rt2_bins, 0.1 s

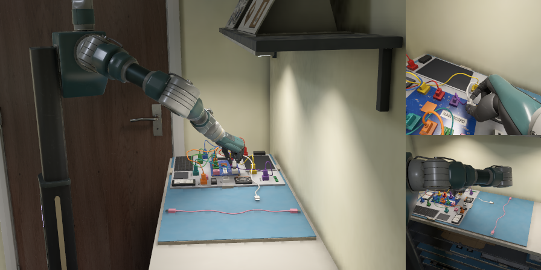R 545 -158 73, 18 32 -93, 92 -40 4, 4, tips 17 33 124, 16 60 125, 7 45 64, -10 42 56, -22 42 52. Camera -222 -1780 593, 36 91 -23, 93 -37 -3

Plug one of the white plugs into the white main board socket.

0 128 127 127 128 128 128 255 128 128 128 128 128 128 128 128 128 128 128 128 128 128 128
